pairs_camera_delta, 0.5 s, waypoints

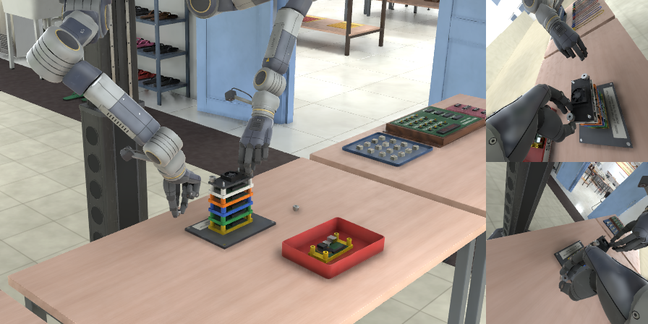R -162 117 1788, -1 93 37, 28 -35 89, 9, tips 15 34 124, 24 58 126, 6 57 125, -10 43 56, -22 42 51. L 18 18 1921, -1 93 36, 32 -34 88, 22, tips 15 -28 124, 24 -65 125, 7 -66 125, -10 -40 66, -22 -39 59. Base. Camera 1686, 1 -93 -37

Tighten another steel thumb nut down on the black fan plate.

R: position x=+0 y=+0 z=+0 grip=-9 thumb thumb_x=+1 thumb_y=+12 thumb_z=-4 index index_x=-1 index_y=-6 index_z=-2 middle middle_x=+1 middle_y=-6 middle_z=-3 ring ring_x=+0 ring_y=+0 ring_z=+0 little little_x=+1 little_y=+0 little_z=+0 | L: position x=+1 y=+0 z=+1 rotation rx=+0.3 ry=-11.2 rz=-4.3 grip=+1 thumb thumb_x=+0 thumb_y=+0 thumb_z=+0 index index_x=+0 index_y=+0 index_z=+0 middle middle_x=+0 middle_y=+0 middle_z=-1 ring ring_x=+0 ring_y=+0 ring_z=+0 little little_x=+0 little_y=+0 little_z=+0 | base forward=+0 left=+0 turn_left=+0.0
